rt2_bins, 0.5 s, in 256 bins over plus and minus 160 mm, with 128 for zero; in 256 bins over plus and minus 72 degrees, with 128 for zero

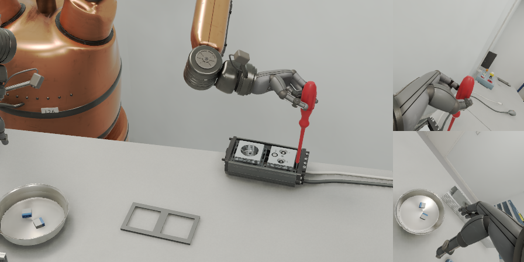R 595 113 142, 0 0 -100, 100 0 0, 81, tips 13 -10 103, 18 89 104, 3 90 105, -11 90 102. L 426 699 222, 54 79 -29, 82 -57 1, 13, tips 16 -20 105, 13 -52 106, 5 -38 52, -8 -37 47. Camera 1452 640 987, -76 -12 -64, -16 99 0

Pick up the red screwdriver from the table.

0 128 128 128 128 128 128 0 128 128 128 128 128 128 128 128 128 128 128 128 121 134 128 128 128 128 255 128 128 128 128 128 128 128 128 128 128 128 128
